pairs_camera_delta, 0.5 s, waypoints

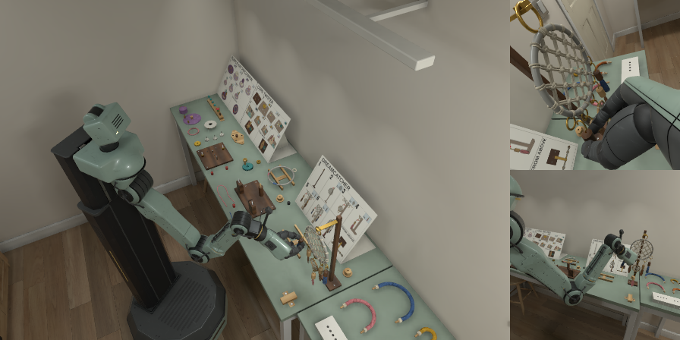R 173 282 1495, 71 0 70, 41 82 -41, 4, tips 20 38 149, 22 71 151, 8 53 82, -14 50 73. Base. Camera 1519, -7 -71 -70

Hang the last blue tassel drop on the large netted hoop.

position x=+16 y=+1 z=+6 rotation rx=-3.5 ry=+1.1 rz=-0.9 grip=-4 thumb thumb_x=+1 thumb_y=+4 thumb_z=-1 index index_x=+1 index_y=-4 index_z=-1 middle middle_x=+0 middle_y=+0 middle_z=+0 ring ring_x=+0 ring_y=+0 ring_z=-1 | base forward=+0 left=+0 turn_left=+0.0
